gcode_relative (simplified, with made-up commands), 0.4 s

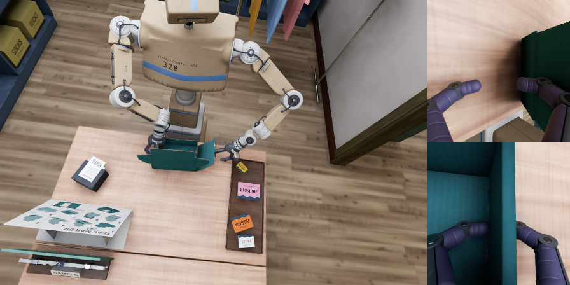R 396 -117 6, 53 -14 -83, 4 -98 20, 5, tips 0 -19 127, 0 3 130. L 367 235 47, 31 -61 -74, 7 -76 65, 44, tips 0 31 130, 0 -30 130. Base. Camera 878 110 1303, -43 7 -90, -11 99 13

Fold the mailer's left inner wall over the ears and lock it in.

T1 G91 G1 X0.0 Y0.0 Z0.0 A0.0 B0.0 C0.0 S0.0
T2 G91 G1 X6.3 Y-77.6 Z26.0 A-5.3 B-0.7 C0.2 S44.0
